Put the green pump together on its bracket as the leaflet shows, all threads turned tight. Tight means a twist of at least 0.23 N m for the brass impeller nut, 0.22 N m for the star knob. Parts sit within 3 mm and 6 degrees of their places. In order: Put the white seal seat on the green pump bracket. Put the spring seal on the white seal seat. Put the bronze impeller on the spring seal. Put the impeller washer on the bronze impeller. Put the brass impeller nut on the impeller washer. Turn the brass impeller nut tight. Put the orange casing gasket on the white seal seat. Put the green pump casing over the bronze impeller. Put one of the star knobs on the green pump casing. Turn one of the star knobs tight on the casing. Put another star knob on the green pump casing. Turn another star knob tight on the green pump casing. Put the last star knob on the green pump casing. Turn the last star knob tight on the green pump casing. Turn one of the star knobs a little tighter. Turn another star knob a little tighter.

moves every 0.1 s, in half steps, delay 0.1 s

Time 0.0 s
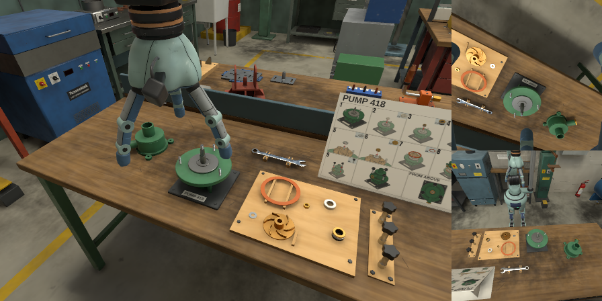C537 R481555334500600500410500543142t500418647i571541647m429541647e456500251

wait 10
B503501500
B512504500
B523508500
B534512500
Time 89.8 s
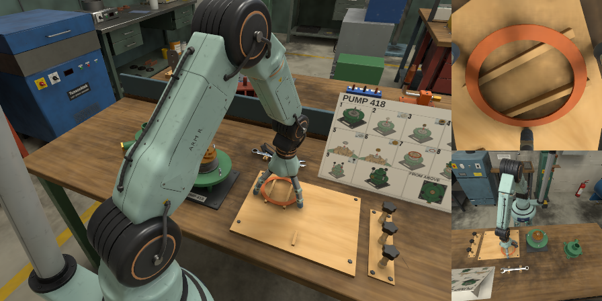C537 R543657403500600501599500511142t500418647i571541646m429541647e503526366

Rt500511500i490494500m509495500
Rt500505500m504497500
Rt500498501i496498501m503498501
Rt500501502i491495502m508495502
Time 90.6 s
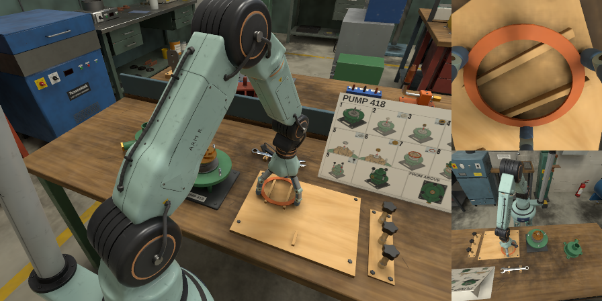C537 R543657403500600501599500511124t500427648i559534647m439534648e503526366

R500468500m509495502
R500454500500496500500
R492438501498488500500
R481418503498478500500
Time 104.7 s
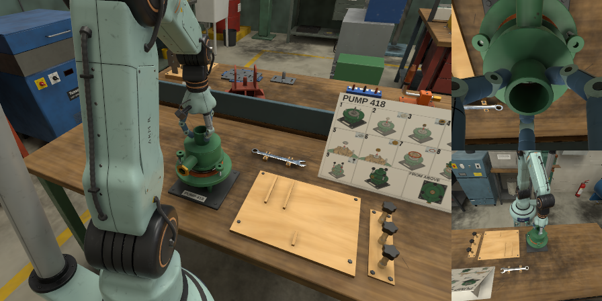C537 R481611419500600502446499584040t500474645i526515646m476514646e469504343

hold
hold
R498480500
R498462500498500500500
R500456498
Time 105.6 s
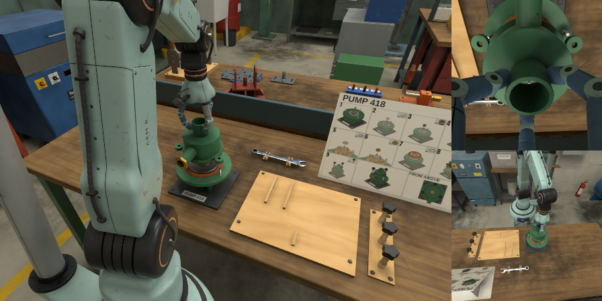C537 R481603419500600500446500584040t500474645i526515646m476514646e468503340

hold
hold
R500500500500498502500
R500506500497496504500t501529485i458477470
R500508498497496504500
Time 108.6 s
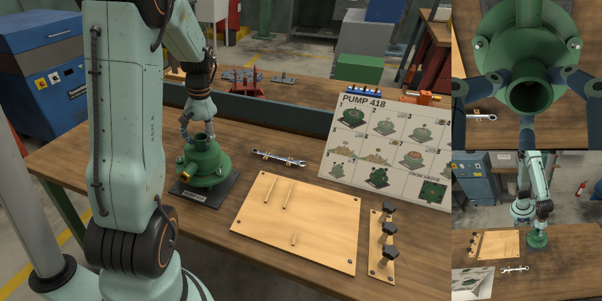C537 R481617419497600498442500582041t500474646i526516646m476515646e470506349

hold
Rt501528485
Rt501527486i459479472m536482475
R500500498t501514495i478489490m520491491
Rt500499500i500500501m500500501
R500500500500500500500t500498500i502501500m498501500
R500500500t500496500i503501500m497502500
Rt500493500i504502499m495503500
Rt500493500i504502499m495503500
Ri502501499m497501500
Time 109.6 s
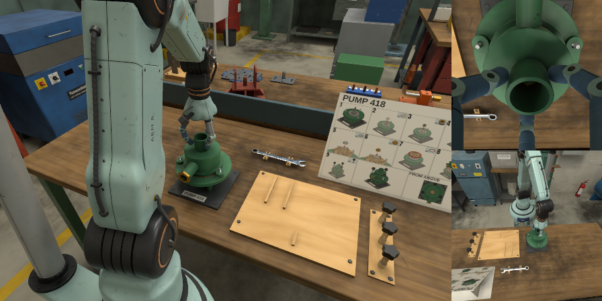C537 R481617419497600498442500582049t500469646i530517647m472517646e470506348

Ri501500500
Ri499499500
hold
R500480500
R500452500
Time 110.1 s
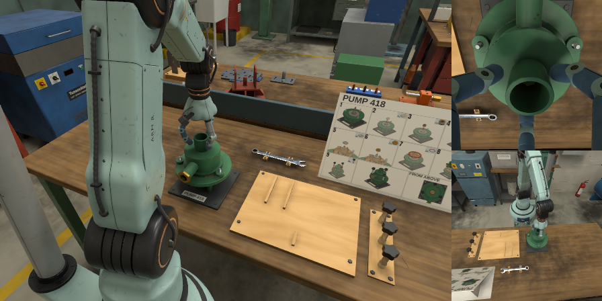C537 R481617419497600498442500582056t500464646i531518646m469518646e470506348

R513446494500498500500
R535454485500496500500
R567476476500492500500
R596502469500490500500
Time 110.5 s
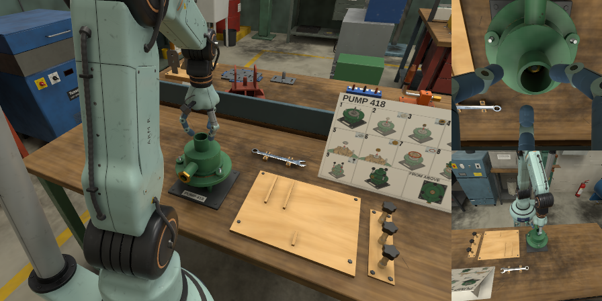C537 R484607417497600498441500581056t500464646i531518646m469518646e469504343

R613518464500488500500
R618522460500486498500
R618522460500484498500
R618522460500484498500
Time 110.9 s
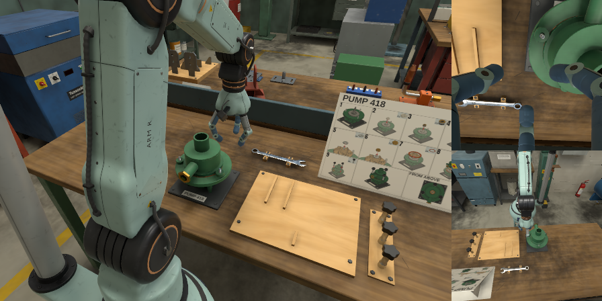C537 R507609409497600498434499575056t500464646i531518646m469518646e473504343

R620522459501484496500
R620522459501484496500
R616522460500484498500
R616522460500484498500
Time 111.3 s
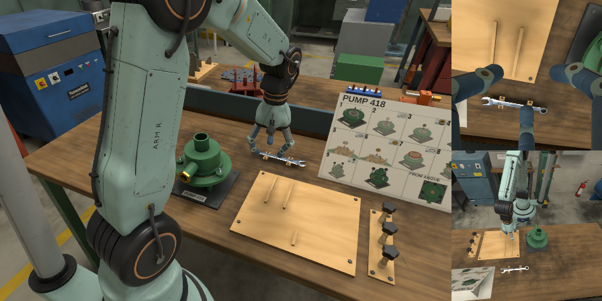C537 R533614400498600499425499566056t500464646i531518646m469518646e482507347

R620522461501482496500
R618522460501482496500
R618522460500484498500
R618522460500484498500
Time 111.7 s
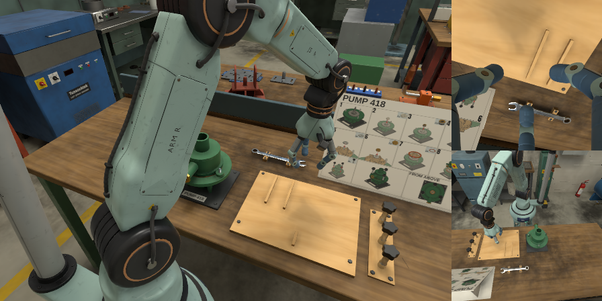C537 R559618391498600499417499556056t500464646i531518646m469518646e496513350

R620522461501482496500
R620522461501484496500
R618522460500486498500
R618524460500486498500
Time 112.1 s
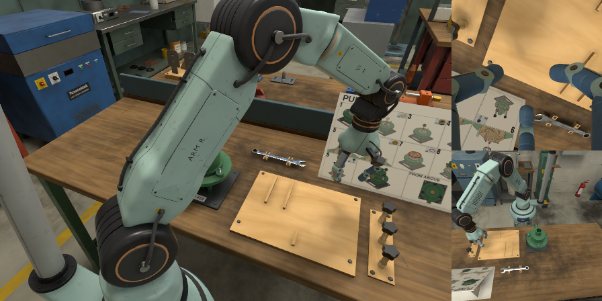C537 R585623382499600500411499546056t500464646i531518646m469518646e513523350

R614532462501486496500
R603546466501486496500
R571554477500490498500
R534556489500494498500
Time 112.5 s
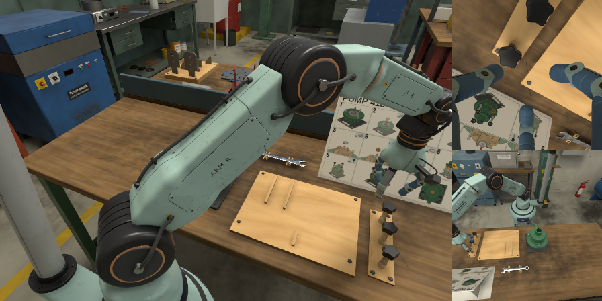C537 R609630374499600500407499536056t500464646i531518646m469518646e531539348

R512542498
hold
hold
R498502500500498500500
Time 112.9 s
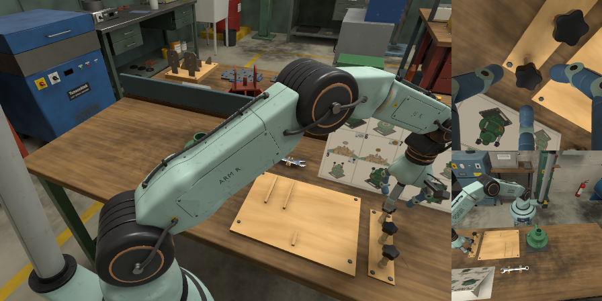C537 R614638372500600500406500533056t500464646i531518646m469518646e535546348

R497514504500488500500
R497526508500480500500
R499530506500486500500
R500528502500494500500
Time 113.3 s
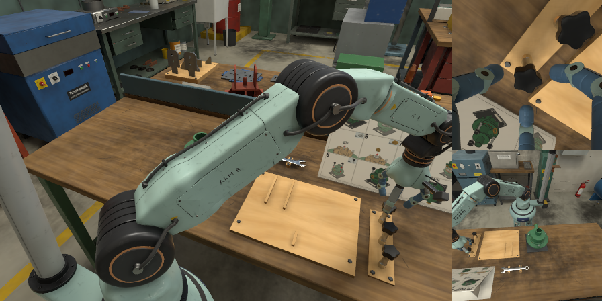C537 R613641373500600500403500525056t500464646i531518646m469518646e536547349

R500516500
hold
hold
Rt500505500i496498500m504498500
Rt500511500i490495500m510495500
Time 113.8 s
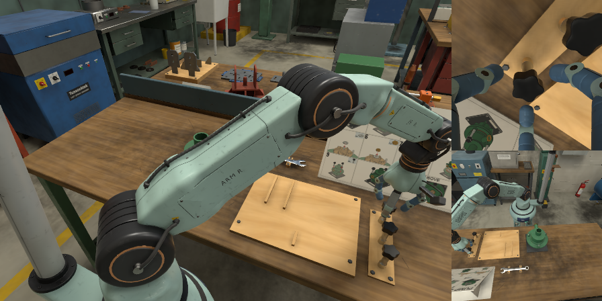C537 R613645373500600500403500523056t500464646i531518646m469518646e536548349

Rt500511500i490495500m510495500
Rt500511500i490494500m510494500
Rt500511500i490494500m510494500
Rt500501499i498498499m503498499
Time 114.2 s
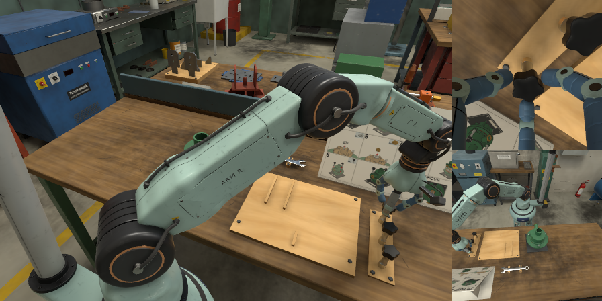C537 R613645373500600500403500523033t500476646i521513646m479513646e536548349

Rt500505497i491495495m509495495
Rt500511494i485491491m515491491
R500498500t500513494i483491491m516491491
R500486500i484491492
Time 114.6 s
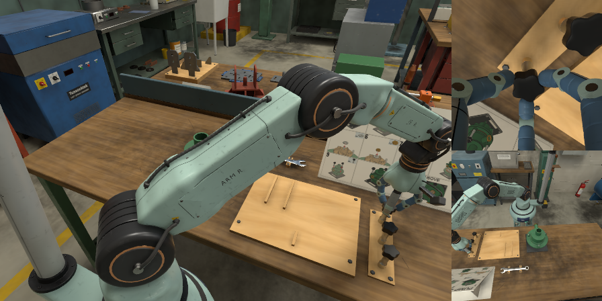C537 R613645373500600500403499523029t500477646i520511646m481511646e536548349

R498474500m515493493
R495462503500498500500
R485456508500494500500t500511495
R456456521500488500500
